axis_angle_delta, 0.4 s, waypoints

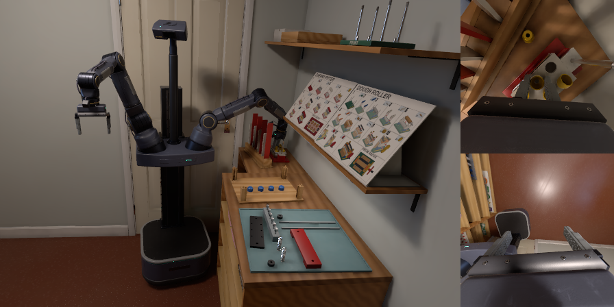R 363 -398 350, 0 0 -100, 0 -100 0, 110. L -23 724 83, -17 -10 -98, -50 87 0, 29. Base. Camera 1715 -202 772, -88 30 -37, 29 95 7

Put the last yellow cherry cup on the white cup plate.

right position: 0.0 0.0 0.0
left position: -0.1 -0.1 -0.2; rotation: 0.96 -0.17 -0.23 0.1; gripper: 2.8
base: 0.0 0.0 0.0
